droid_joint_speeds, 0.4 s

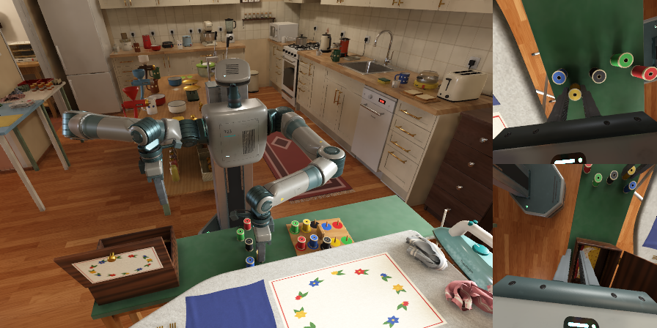R joints 142 63 -121 119 -63 94 -40, 455 -368 1036, 0 1 -100, 100 1 0, 20. L joints 90 6 -90 80 90 -90 -23, 625 -68 830, 0 0 -100, -99 13 0, 28. Torso joints 577. Base. Camera 1237 -273 1633, -81 22 -54, 28 96 -3

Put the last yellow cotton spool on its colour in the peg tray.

[0.00, 0.00, 0.00, 0.00, 0.00, 0.00, 0.00, 0.85, 0.10, 0.00, 0.08, -0.01, 0.08, -0.11, 0.00, 0.81, 0.000, 0.000, 0.000, 0.000]
